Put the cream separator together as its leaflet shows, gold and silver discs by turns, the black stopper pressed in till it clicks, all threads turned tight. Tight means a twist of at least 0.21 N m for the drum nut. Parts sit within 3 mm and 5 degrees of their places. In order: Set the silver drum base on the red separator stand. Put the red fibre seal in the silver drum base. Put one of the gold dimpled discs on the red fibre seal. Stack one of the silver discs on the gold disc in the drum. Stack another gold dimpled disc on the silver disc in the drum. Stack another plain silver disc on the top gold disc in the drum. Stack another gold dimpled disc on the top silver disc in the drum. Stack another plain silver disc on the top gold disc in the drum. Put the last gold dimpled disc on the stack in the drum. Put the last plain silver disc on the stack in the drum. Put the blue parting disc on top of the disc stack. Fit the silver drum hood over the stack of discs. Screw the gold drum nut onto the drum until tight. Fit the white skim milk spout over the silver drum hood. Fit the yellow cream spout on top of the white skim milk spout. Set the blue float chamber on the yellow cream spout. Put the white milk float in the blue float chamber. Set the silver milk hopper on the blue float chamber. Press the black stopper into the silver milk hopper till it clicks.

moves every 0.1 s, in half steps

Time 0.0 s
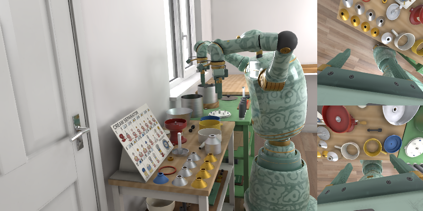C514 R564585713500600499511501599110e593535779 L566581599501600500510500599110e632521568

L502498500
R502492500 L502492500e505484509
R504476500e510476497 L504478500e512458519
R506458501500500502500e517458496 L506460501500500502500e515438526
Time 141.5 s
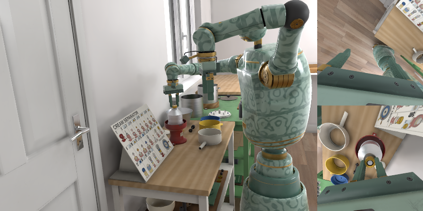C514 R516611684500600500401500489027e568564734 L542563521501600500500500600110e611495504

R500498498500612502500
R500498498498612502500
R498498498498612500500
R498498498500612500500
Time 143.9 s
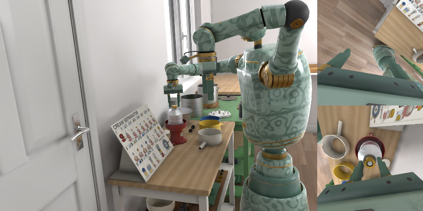C514 R516611684500600499400500503040e568564734 L542563521501600500500500600110e611495504

R500498500500394502500
R500500500500394502500
R502500500500394500500
R502498500500396500500
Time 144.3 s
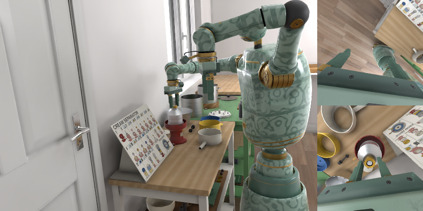C514 R516611684500600499435500424040e568560734 L542563521501600500500500600110e611495504

R500498500500396500500
R500498500500394500500
R500498500500394500500
R502498500500394502500
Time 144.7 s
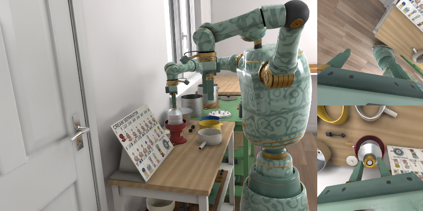C514 R516611684501600500507500400040e568556734 L542563521501600500500500600110e611495504

R502498500500394502500
R502500500500394500500
R500500500500394500500
R500498500500396500500
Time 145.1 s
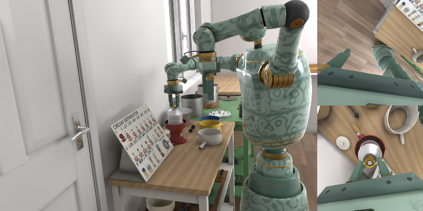C514 R516611684500600500569500428040e568553734 L542563521501600500500500600110e611495504

R500498500500396500500
R502498500500394500500
R502500500500394500500
R500498500500394500500
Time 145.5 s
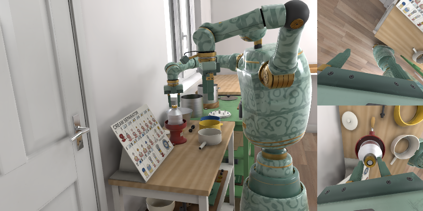C514 R516611684500600500600500507040e568550734 L542563521501600500500500600110e611495504

R500498500500394500500
R500498500500394500500
R502500500500396498500
R502500500500402500500
